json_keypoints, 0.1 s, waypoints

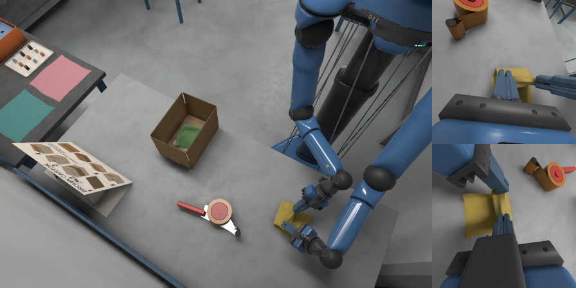R 473 19 94, 57 -36 -74, 1 -90 44, 3. L 556 9 85, -23 -71 -67, -97 20 13, 3. Base. Camera 823 -96 1239, -35 -26 -90, -51 86 -5
{"right": {"points": [404.3, 62.0, 182.7, 472.5, 29.6, 88.8, 472.8, 8.7, 99.1]}, "left": {"points": [584.3, 93.9, 165.5, 545.3, 11.5, 86.7, 567.4, 7.0, 83.7]}, "base": [0.0, 0.0, 0.000]}

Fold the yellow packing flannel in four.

{"right": {"points": [402.8, 80.0, 165.5, 471.0, 47.9, 71.2, 471.7, 24.8, 83.1]}, "left": {"points": [583.6, 109.1, 151.3, 546.5, 27.1, 71.2, 565.9, 23.3, 68.6]}, "base": [-0.7, 0.2, 0.000]}
